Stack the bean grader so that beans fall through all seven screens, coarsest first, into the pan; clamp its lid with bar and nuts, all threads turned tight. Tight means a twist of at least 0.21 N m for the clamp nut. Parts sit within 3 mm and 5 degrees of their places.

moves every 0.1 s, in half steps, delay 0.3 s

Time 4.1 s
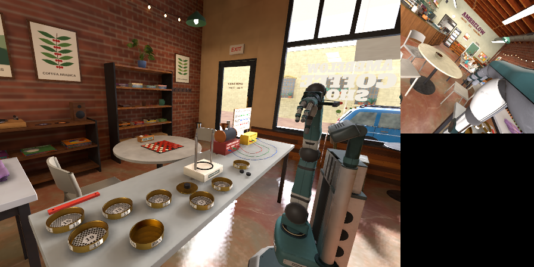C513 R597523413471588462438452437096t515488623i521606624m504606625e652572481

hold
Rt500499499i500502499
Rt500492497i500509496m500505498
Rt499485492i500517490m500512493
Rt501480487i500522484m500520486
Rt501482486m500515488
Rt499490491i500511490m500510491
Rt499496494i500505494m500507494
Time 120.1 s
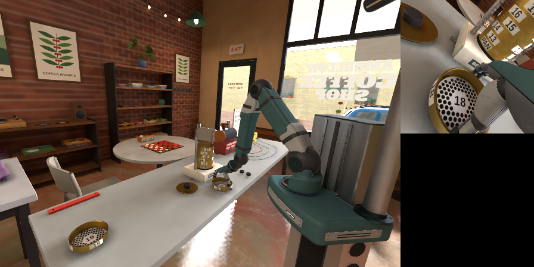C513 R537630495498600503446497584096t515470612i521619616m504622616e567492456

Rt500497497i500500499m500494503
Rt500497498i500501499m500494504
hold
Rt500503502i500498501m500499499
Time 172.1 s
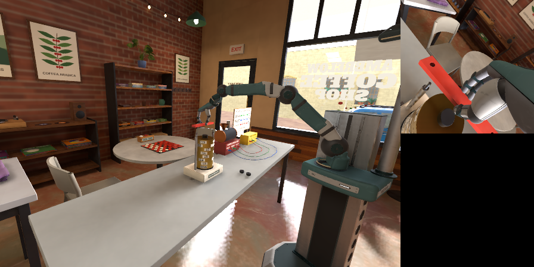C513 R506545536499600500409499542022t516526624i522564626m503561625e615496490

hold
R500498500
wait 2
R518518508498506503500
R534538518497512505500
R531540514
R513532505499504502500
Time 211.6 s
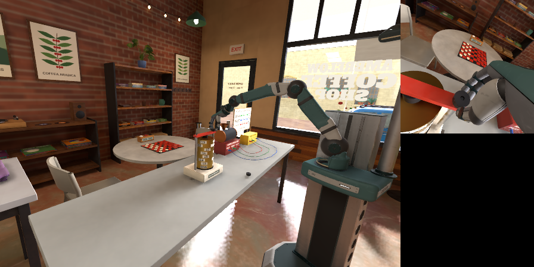C513 R525558556480597485439500579029t511523623i520570626m503565624e627488494

hold
hold
Ri501500500
hold
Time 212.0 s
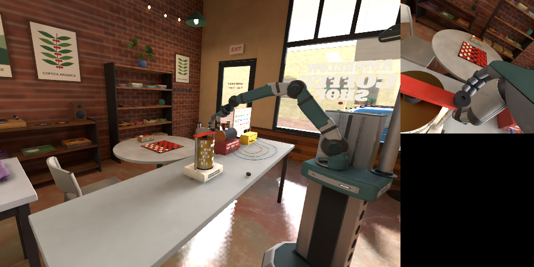C513 R525558557480597485439500579038t514520624i521573626m504574625e627488495

R498500499
R498490499501498498500t501497500i500503500m500503500
R497462498504494498500
R499442497507486492500
R508444495512478488500t500499500
R523472493515476486500
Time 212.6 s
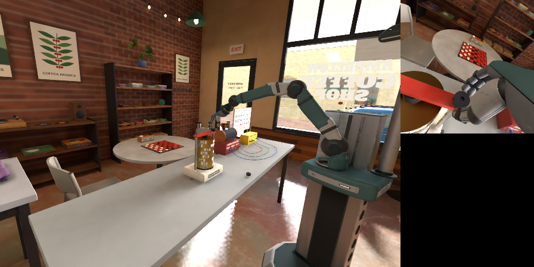C513 R525557557481597486438500579038t515520625i521574626m505574625e627488495

R553518489512482488500
R575554486508490491500
R584574487506496494500
R582580488504500498500
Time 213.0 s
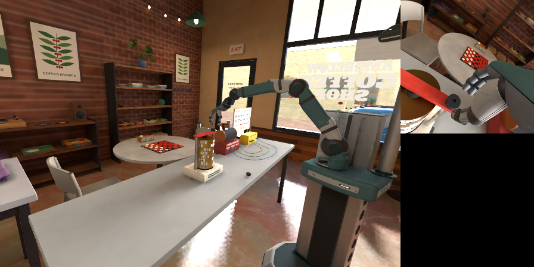C513 R530550556492599493427499568042t515518625i521575626m504576625e630485492

R582580488502502497500
R581578485502502497500
R581580485502502497500
R579580480502502497500
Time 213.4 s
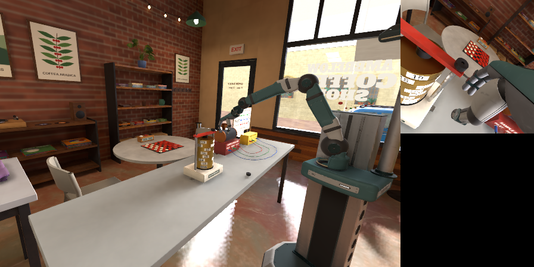C513 R547566553494600496426498567042t515518625i521575626m504576625e639480489

R578580474500502496500
R576580470502500497500
R574580469502500497500
R575580468502500497500
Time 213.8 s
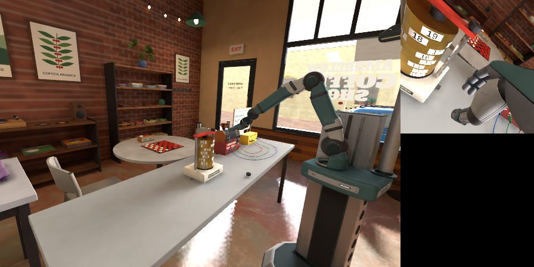C513 R562581549496600498427499568042t515518625i521575626m504576625e643478487

R575582468502500497500
R569586469502500497500
R559592475500500496500
R543592482
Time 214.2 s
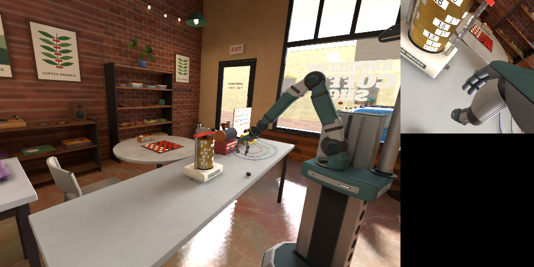C513 R577597542498600499427499569042t515518625i521575626m504576625e644477487

R524582491
R509562496500500500500
R503532499
hold
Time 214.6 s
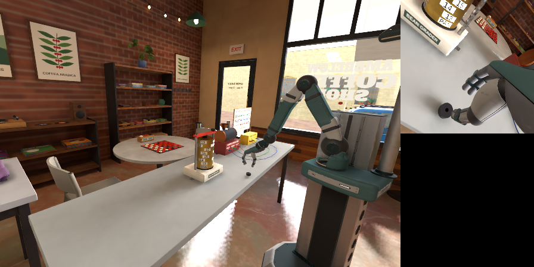C513 R588616537500600500427500569042t515518625i521575626m504576625e639482494

hold
R500500500
hold
hold
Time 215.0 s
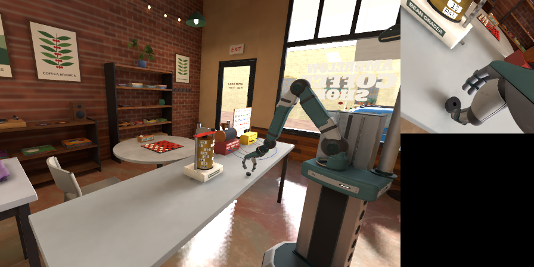C513 R589622537500600500427500569042t515518625i521575626m504576625e634486499

hold
R500518500t500503500i500498500m500499500
R500536500t500507499i500495499m500498499
R500544500t500503500i500498500m500499500
R500536500t499500500m500499500
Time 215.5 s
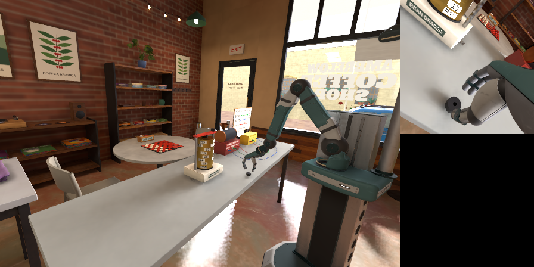C513 R589622537500600500427500569042t515518625i521575626m504576625e633487500

R501522498t500498500
Rt500498500
hold
hold
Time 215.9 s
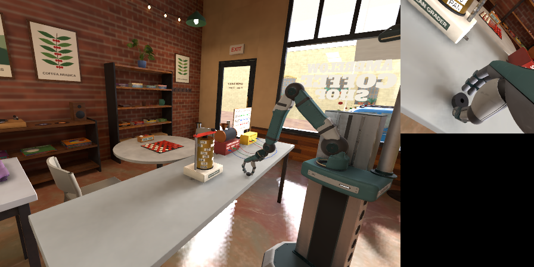C513 R589630537500600500427500569036t515522624i521573626m504574625e628492504

hold
Rt500505500i500494500m500495500
hold
Ri500494500m500495500
Rt500504500i500494500m500495500
Rt500499500i500499500m500495500
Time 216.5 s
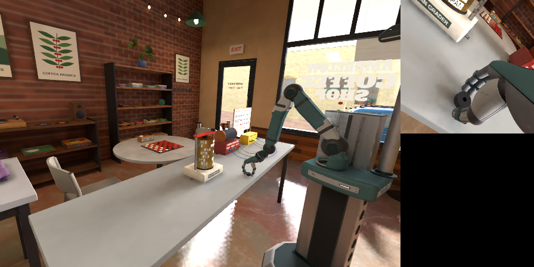C513 R589630537500600500427500569033t515522624i521570626m505572625e628492504

Rm500495500
Rm500495500
Rt500505499i500495499m499500500
Rt500510498i500493498m500500499
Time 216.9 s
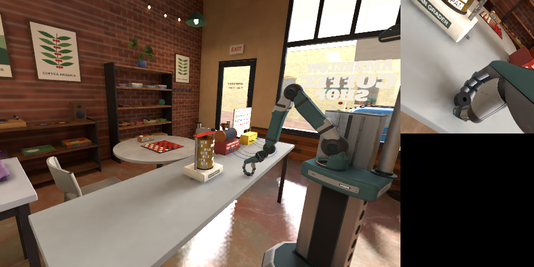C513 R589630537500600500427500569027t515524625i521567626m505566625e628492504

Rt500508499i500495499m500501499
Ri499495499m500499499
Rt501507499
Rt501508498i499494498m500498499
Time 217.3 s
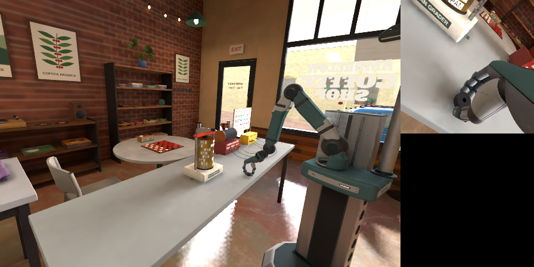C513 R589630537500600500427500569025t515524624i522565625m504565625e628492504

hold
hold
R500468500
R500434500
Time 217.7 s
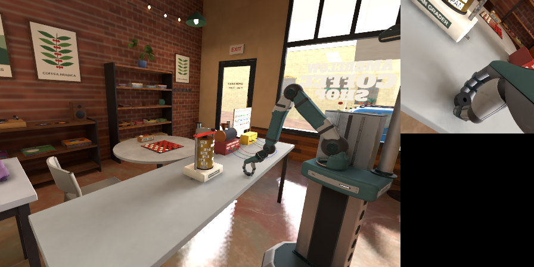C513 R589630537500600500427500569025t515525624i521566626m504565625e628492504

R500406500
R498396499i500494499
R492392498500498500500
R481392496500496500500t501509499i500493499m500498500
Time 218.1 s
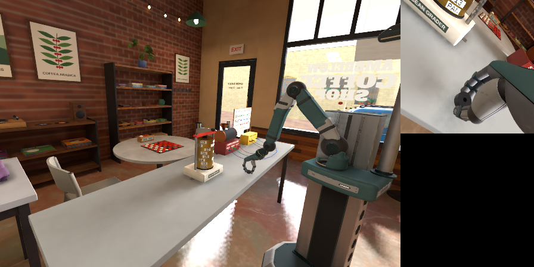C513 R589624537500600500427500569025t515525624i521566625m504565625e632488500

R462398494498492499500t501510498i499492498
R445408491498490499500m500497499
R425420489500486500500t501509498
R416430485500484500500t501507498i500494498m500498499
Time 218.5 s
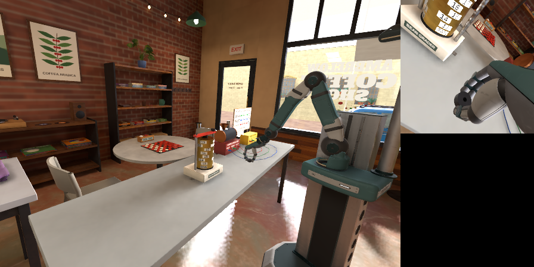C513 R587602536500600501426499568025t515525624i521566626m504565625e647476486

R410436484500484500500t501507499
R408438483500486500500
R407436480500486500500
R407436480500486500500
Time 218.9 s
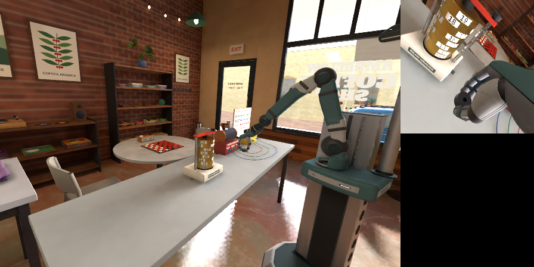C513 R573585535500600500420500561025t515525624i521565626m504565625e651474480

R407438480499488502500
R409438481499488502500
R409436481500488500500
R409436481500488500500
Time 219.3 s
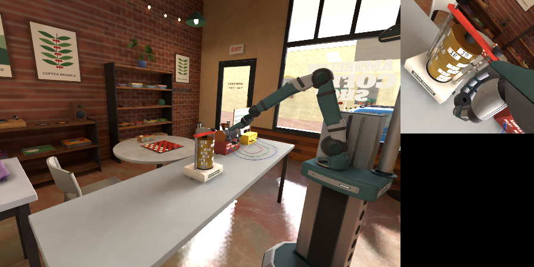C513 R553570531501600500414500551025t515524625i521565625m504565625e644476480

R408438483501490503500
R408440483501490503500t500509498
R405444481499490502500
R402452482499492502500t500508498
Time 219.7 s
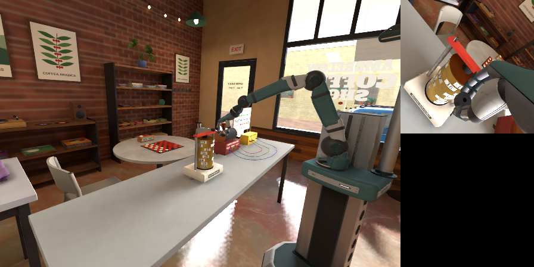C513 R534557528501600500410501544025t515524625i521565625m504565625e636479481

R396468480499492502500t501508498
R397480481501490503500t501509498i499493499
R409492481502492501500t501511498
R429498486501494503500i499492498
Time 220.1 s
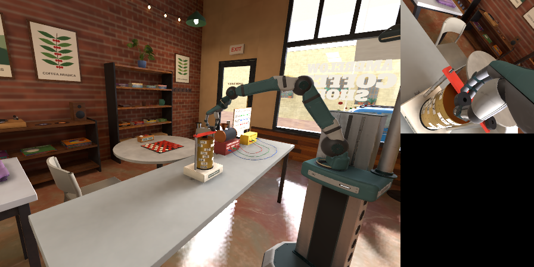C513 R517547525501600500408501538025t515525624i521565625m504565625e626485483

R461500491
R486500496t501507499i500493498
R498498499500500500500
R500498500500500500500
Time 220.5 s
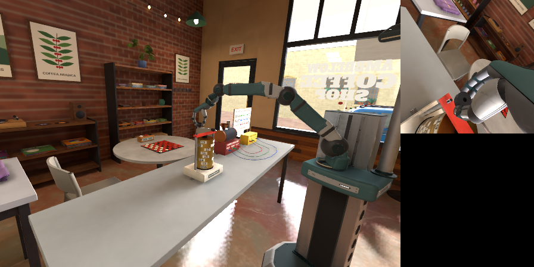C513 R497545521500600500406500533025t515525624i521565626m504565625e609500486

Ri500494498m501499500
R502500501
hold
hold
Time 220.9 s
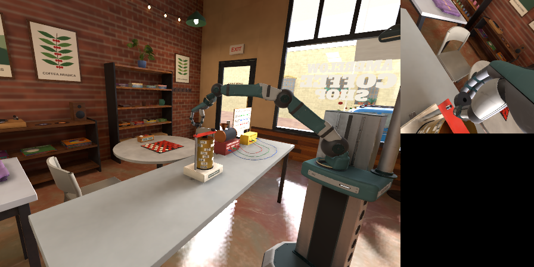C513 R496545521500600500405500533025t515525625i521565626m504565625e608501486

hold
R497518501
R496538502
R496544502
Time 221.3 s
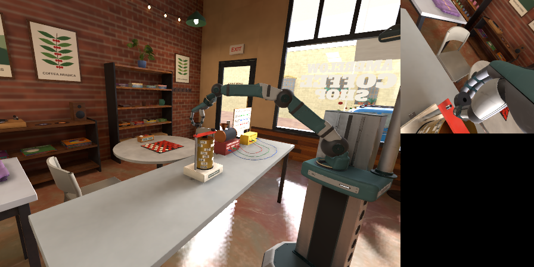C513 R496545521500600500406500533025t515525625i522565625m505565625e608500486

R499534502
R501524498
R501516498
R500510500
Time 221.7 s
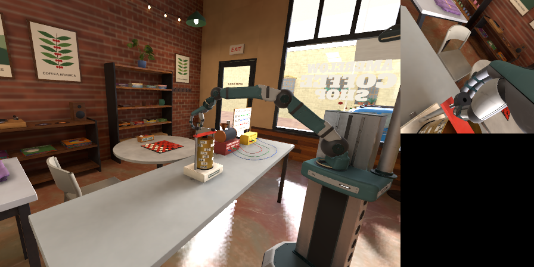C513 R496551522500600500406500533025t515525625i522565625m505565625e608501486

R500506500
R500504500
hold
hold
